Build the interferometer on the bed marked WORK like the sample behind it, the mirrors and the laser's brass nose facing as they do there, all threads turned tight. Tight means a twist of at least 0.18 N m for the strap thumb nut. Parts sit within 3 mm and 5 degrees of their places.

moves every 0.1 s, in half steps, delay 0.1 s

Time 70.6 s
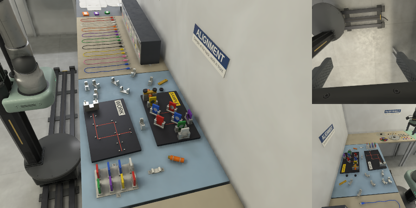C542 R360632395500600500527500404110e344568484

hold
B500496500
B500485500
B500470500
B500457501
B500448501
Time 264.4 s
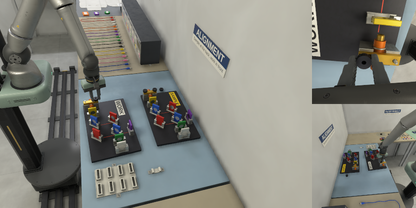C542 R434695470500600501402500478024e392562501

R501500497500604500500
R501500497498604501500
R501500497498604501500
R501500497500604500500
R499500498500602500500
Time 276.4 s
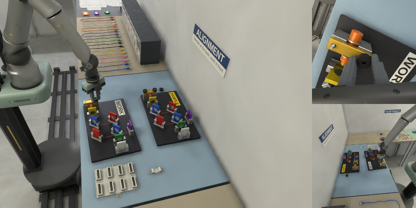C542 R434695470500600500584500555024e386560470

R500500500500604500500
R500500500500602500500
R501500502500602500500
R501500502500602500500
R501500502500604500500
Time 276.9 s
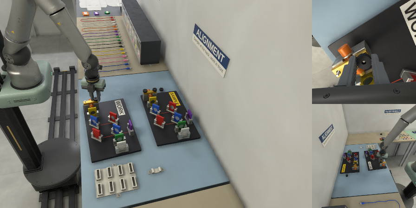C542 R434695470500600500591500459024e388559478

R503500501500604500500e507500535
R503500501500602500500
R503500501500602500500
R503500501500604500500
R503500501500602500500
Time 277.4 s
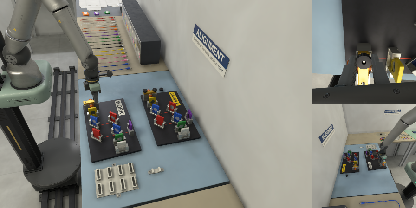C542 R434695470500600500514500401024e390560486

R502502499500602500500
R502502499500604500500
R502502499500604500500
R502502499500604500500
R502502499500604500500
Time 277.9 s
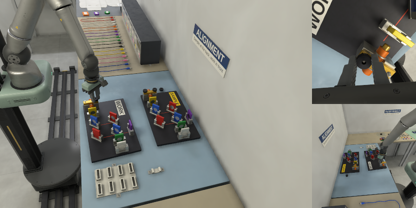C542 R434695470500600500424500434024e391561495

R502502499500602500500
R501502497500602500500e511512541
R501502497500604500500
R501502497500604500500
R501502497500602500500
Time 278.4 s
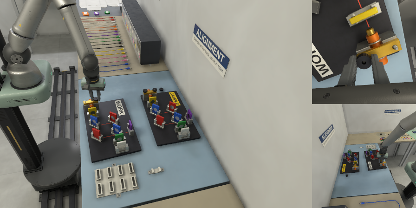C542 R434695470500600501404500528024e394564506

R501502497500602500500
R501502497500604500500
R499502498500604500500
R499502498501602502500
R499502498501596502500
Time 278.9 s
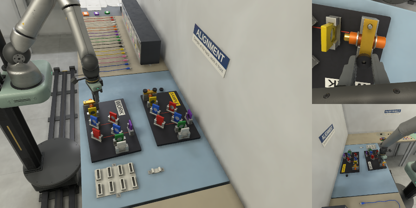C542 R434695470501600500462500592024e396569517

R499502498500560500500
hold
hold
R500502500500484500512
R500502500500464500500
